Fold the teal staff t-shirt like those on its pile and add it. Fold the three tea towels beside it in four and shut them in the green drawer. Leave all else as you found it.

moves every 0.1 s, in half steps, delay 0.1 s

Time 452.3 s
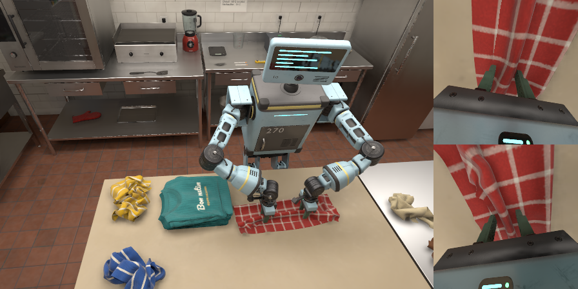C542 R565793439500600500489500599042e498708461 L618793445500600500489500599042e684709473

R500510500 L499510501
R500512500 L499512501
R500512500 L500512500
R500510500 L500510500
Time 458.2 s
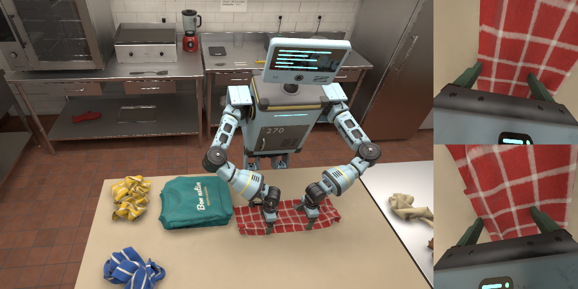C542 R565794432500600500490500600101e501710460 L619795439500600500489500599097e681711472

R499452501 L501450501499500501500
R501448501 L501446501
R500450500 L500448500
R499460499 L500460500
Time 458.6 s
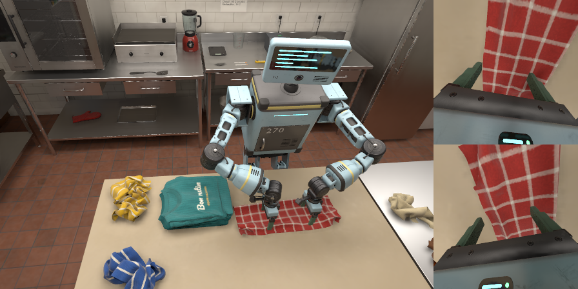C542 R566783432500600499489501599101e499706460 L619783439500600499489500599097e684705472

R499472501 L500472500
R500486500 L501486501
hold
hold
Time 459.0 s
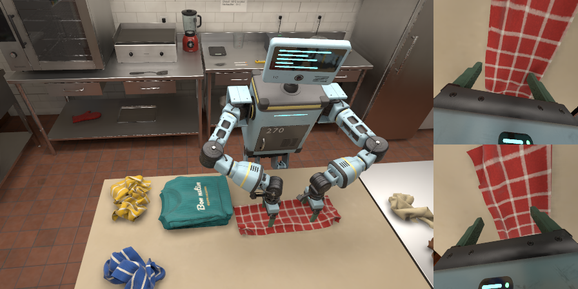C542 R565778432500600499489501599101e498702460 L619778439500600500489500599097e685701472

hold
hold
hold
L497502500
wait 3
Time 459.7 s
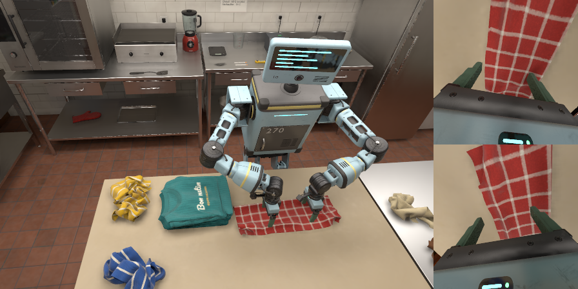C542 R565778432500600499489501599101e498702460 L619778439500600500489500599097e685702472

R496490502493500499497
R490480502484500496490e476480508
R483470500474498495500
R477466501469500495493
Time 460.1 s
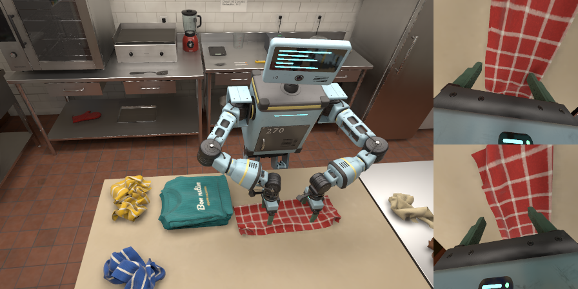C542 R564775432501600491489509599091e495700460 L619778438500600500489500599097e685702472

R476466502466500495500
R476472502466500495494
R476482502466500495500
R475488503465500497495
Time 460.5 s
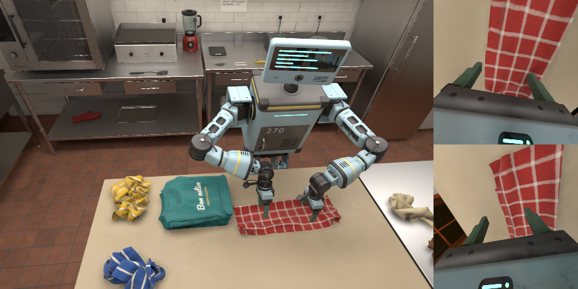C542 R559768432504594465490535593078e485697466 L619778439500600500489500599097e685702472

R472492506463500495500
R472496506464500494495
R472496506466500495500
R472496506466500495495e468518531
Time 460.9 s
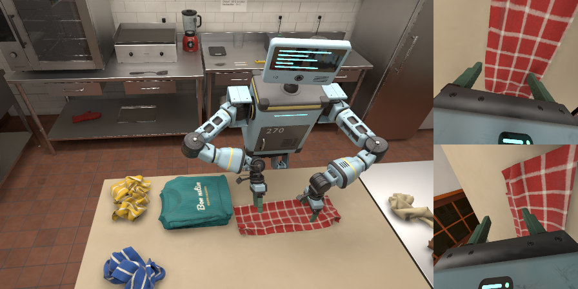C542 R552767433507581441491559580068e477701472 L619778439500600500489500599097e685702472

R470498508464500494500e468520533
R469498509466500495497
R473498508472500498500
R482498505480500498500
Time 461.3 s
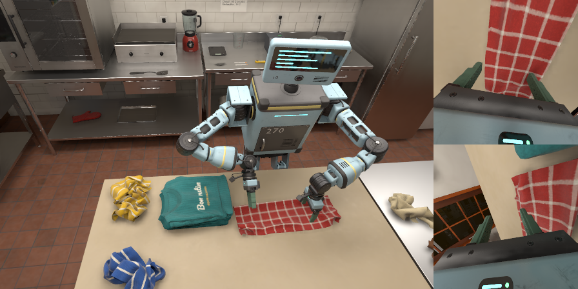C542 R546767436509563423493578563060e470705480 L619778439500600500489500599097e685702472

R492500503489500497500
hold
R500500500
hold
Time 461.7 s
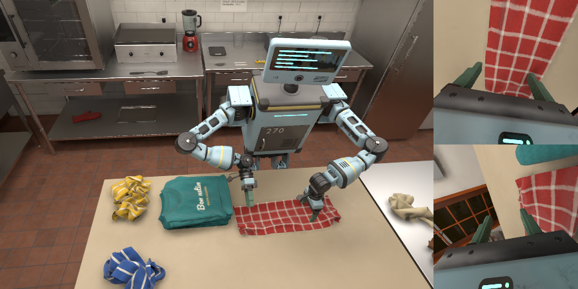C542 R544766436510557418494582557060e467708483 L619778438500600500489500599097e685702472

hold
B498498500
B495496500
B491493500
B487489500
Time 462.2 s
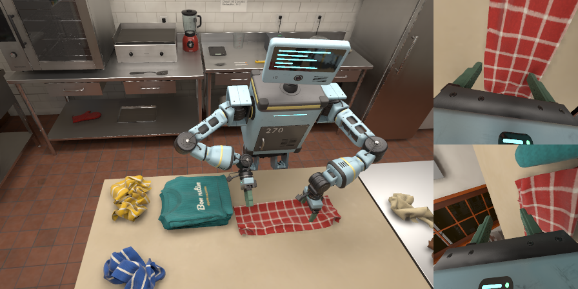C542 R543766437510557419494582557060e466708484 L618778440500600500489500599097e684702473

B484486500
B481484500
B477481500
B474479500
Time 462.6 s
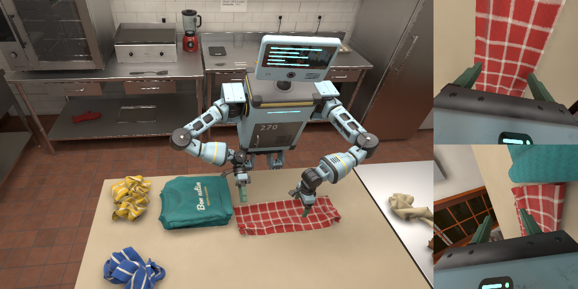C542 R535766444510557419494582557060e460708490 L610778446500600500489500599097e678702479

B471476500
B468474500
B466472500
B464470500
